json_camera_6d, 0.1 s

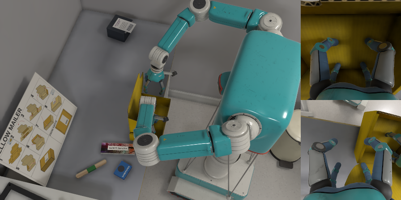R 17 -68 1660, -9 61 78, -74 49 -47, 84, tips 0 -49 123, 49 0 124, 0 49 123, -49 0 123. L -16 127 1636, -2 51 86, 53 74 -43, 87, tips 0 50 123, 46 0 123, 0 -50 123, -46 0 123. Base. Camera 2283, 2 -51 -86
{"right": {"position": [0.017, -0.068, 1.660], "rotation": [0.669, 0.622, -0.407, -0.738, 0.486, -0.468], "gripper": 0.084, "thumb": [0.000, -0.049, 0.123], "index": [0.049, 0.000, 0.124], "middle": [0.000, 0.049, 0.123], "ring": [-0.049, 0.000, 0.123]}, "left": {"position": [-0.016, 0.127, 1.636], "rotation": [0.850, -0.444, 0.283, 0.526, 0.737, -0.425], "gripper": 0.087, "thumb": [0.000, 0.050, 0.123], "index": [0.046, 0.000, 0.123], "middle": [0.000, -0.050, 0.123], "ring": [-0.046, 0.000, 0.123]}, "base": [0.000, 0.000, 0.000]}

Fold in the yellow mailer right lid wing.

{"right": {"position": [0.012, -0.081, 1.667], "rotation": [0.757, 0.536, -0.374, -0.640, 0.493, -0.589], "gripper": 0.086, "thumb": [0.000, -0.049, 0.123], "index": [0.050, 0.000, 0.123], "middle": [0.000, 0.050, 0.123], "ring": [-0.050, 0.000, 0.123]}, "left": {"position": [-0.015, 0.135, 1.644], "rotation": [0.850, -0.443, 0.284, 0.526, 0.732, -0.433], "gripper": 0.087, "thumb": [0.000, 0.050, 0.123], "index": [0.058, 0.000, 0.123], "middle": [0.000, -0.050, 0.122], "ring": [-0.056, 0.000, 0.124]}, "base": [0.000, 0.000, 0.000]}
